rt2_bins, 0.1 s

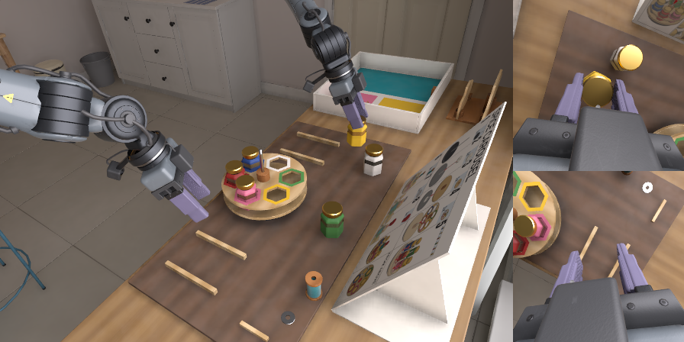R 224 -253 952, 33 26 -91, 62 -79 0, 50. L 332 237 892, 40 7 -91, 16 -99 0, 42. Base. Camera 631 -571 1402, -50 61 -62, 82 57 -10

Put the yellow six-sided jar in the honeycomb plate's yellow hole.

0 128 128 128 128 128 128 119 123 111 131 128 128 123 177 128 128 128
